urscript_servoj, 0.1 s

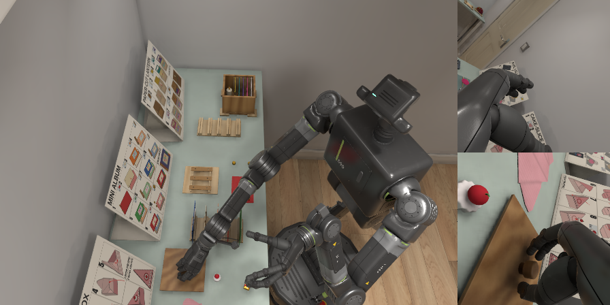R joints 49 1 -45 53 13 -44 -26, 670 -27 30, 48 -34 -81, 58 82 0, 40, tips 15 19 125, 24 74 125, 6 75 125, -10 40 66, -21 39 60. L joints 46 16 -19 129 -14 -85 114, 537 191 495, 90 -43 0, -43 -90 -5, 96, tips 15 12 123, 21 -106 124, 4 -106 125, -13 -107 122, -28 -104 102. Torso joints 338. Base. Camera 746 507 1393, -25 -56 -79, -92 40 1
servoj([0.8555, 0.0112, -0.7826, 0.9235, 0.2346, -0.7695, -0.4477]) # right
rq_move(149) # right
set_thumb([0.015, 0.019, 0.125]) # right
set_index([0.024, 0.074, 0.125]) # right
set_middle([0.006, 0.075, 0.125]) # right
set_ring([-0.010, 0.040, 0.066]) # right
set_little([-0.021, 0.039, 0.060]) # right
servoj([0.7987, 0.2744, -0.3350, 2.2471, -0.2505, -1.4867, 1.9886]) # left
rq_move(0) # left
set_thumb([0.015, 0.012, 0.123]) # left
set_index([0.021, -0.106, 0.124]) # left
set_middle([0.004, -0.106, 0.125]) # left
set_ring([-0.013, -0.107, 0.122]) # left
set_little([-0.028, -0.104, 0.102]) # left
set_torso([0.338])
set_base([0.000, 0.000, 0.0000])

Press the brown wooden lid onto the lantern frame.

servoj([0.8564, 0.0108, -0.7825, 0.9210, 0.2350, -0.7676, -0.4482]) # right
rq_move(157) # right
set_thumb([0.015, 0.022, 0.125]) # right
set_index([0.024, 0.071, 0.125]) # right
set_middle([0.006, 0.073, 0.125]) # right
